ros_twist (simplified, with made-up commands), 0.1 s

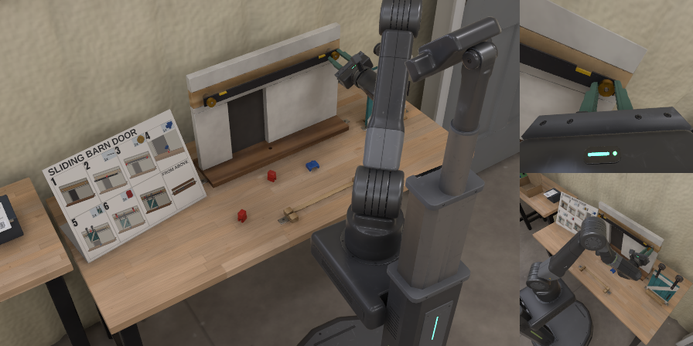R 665 -252 300, 100 8 0, 7 -88 47, 27. Base. Camera -846 713 1430, 68 -30 -67, -44 -90 -4

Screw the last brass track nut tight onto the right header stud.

twist: {linear: {x: -0.003, y: -0.001, z: 0.001}, angular: {x: 2.08, y: 0.16, z: -0.02}}
gripper: {position: 0.019}
cmd_vel: {linear: {x: 0.000, y: 0.000}, angular: {z: 0.00}}
